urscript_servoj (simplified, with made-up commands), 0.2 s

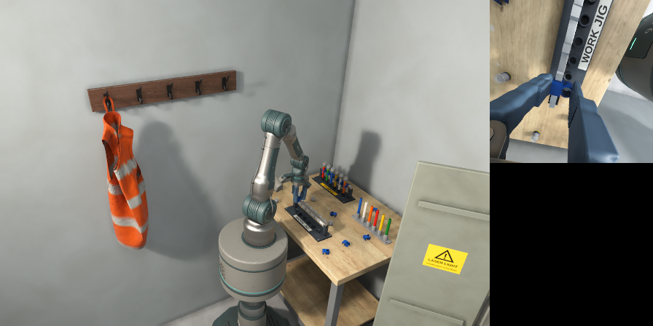R joints -35 10 136 0 34 -65, 319 200 90, -1 0 -100, -99 -17 1, 32. Torso joints 192. Base. Camera -415 -1244 1218, 25 84 -49, 96 -29 0
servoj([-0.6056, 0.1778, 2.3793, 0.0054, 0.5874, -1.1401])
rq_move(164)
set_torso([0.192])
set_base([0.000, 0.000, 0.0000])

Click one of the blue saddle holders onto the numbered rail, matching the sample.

servoj([-0.6044, 0.2123, 2.3891, -0.0005, 0.5441, -1.1361])
rq_move(255)
set_base([0.000, 0.000, 0.0001])
